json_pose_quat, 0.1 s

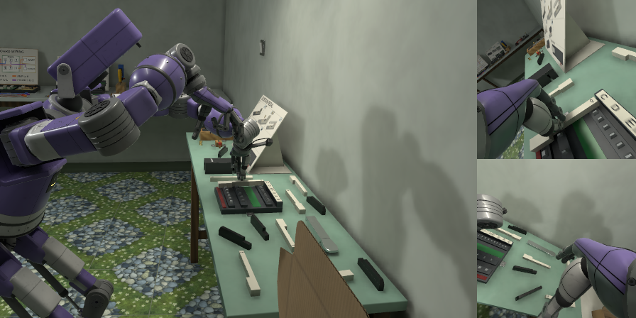R 537 -79 1124, 0 0 -100, 100 0 0, 96, tips 15 -12 123, 24 105 124, 6 106 125, -10 40 66. L 609 247 890, 0 0 -100, 20 -98 0, 0, tips 15 -41 124, 24 -50 125, 6 -50 125, -10 -42 60. Base. Camera 611 -1131 1415, -1 95 -32, 100 3 5
{"right": {"position": [0.537, -0.079, 1.124], "rotation": [0.000, 0.707, 0.707, 0.000], "gripper": 0.096, "thumb": [0.015, -0.012, 0.123], "index": [0.024, 0.105, 0.124], "middle": [0.006, 0.106, 0.125], "ring": [-0.010, 0.040, 0.066]}, "left": {"position": [0.609, 0.247, 0.890], "rotation": [0.001, 0.995, 0.100, 0.000], "gripper": 0.000, "thumb": [0.015, -0.041, 0.124], "index": [0.024, -0.050, 0.125], "middle": [0.006, -0.050, 0.125], "ring": [-0.010, -0.042, 0.060]}, "base": [0.000, 0.000, 0.000]}

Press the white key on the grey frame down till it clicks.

{"right": {"index": [0.023, 0.106, 0.124], "ring": [-0.010, 0.040, 0.067]}, "left": {"position": [0.609, 0.247, 0.886], "rotation": [-0.001, 0.995, 0.100, -0.001], "thumb": [0.015, -0.044, 0.123], "index": [0.023, -0.048, 0.124], "middle": [0.006, -0.049, 0.124], "ring": [-0.010, -0.041, 0.060]}}
